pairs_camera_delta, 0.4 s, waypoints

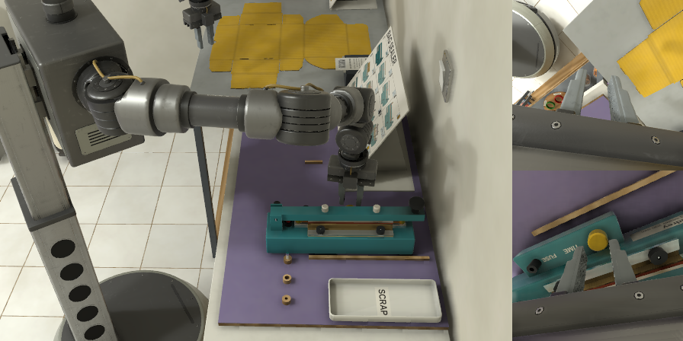R 232 72 1554, 5 75 66, 97 12 -22, 30. L -160 -406 2002, 6 76 65, 82 -41 40, 28. Base. Camera 1973, -6 -76 -65

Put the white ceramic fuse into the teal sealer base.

R: position x=-23 y=-43 z=-56 rotation rx=-2.1 ry=-31.4 rz=-27.3 grip=-11 | L: position x=+0 y=+0 z=+0 rotation rx=-0.3 ry=-0.3 rz=-0.6 | base forward=+0 left=+0 turn_left=+0.0
